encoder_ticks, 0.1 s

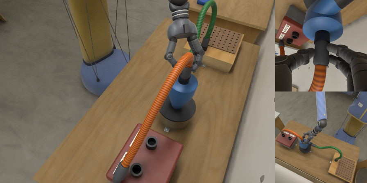R joints 115 24 -127 90 -68 -23 94, 1011 -266 343, 61 -37 -70, 51 86 -1, 27, tips 0 -25 175, 15 22 176, -15 26 177. Torso joints 706. Base. Camera 1300 -775 904, -45 42 -79, 67 74 1
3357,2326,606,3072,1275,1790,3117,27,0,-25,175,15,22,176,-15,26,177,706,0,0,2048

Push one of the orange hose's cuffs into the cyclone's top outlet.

3358,2327,608,3072,1269,1795,3114,12,0,7,161,15,-1,168,-15,0,168,705,0,0,2048
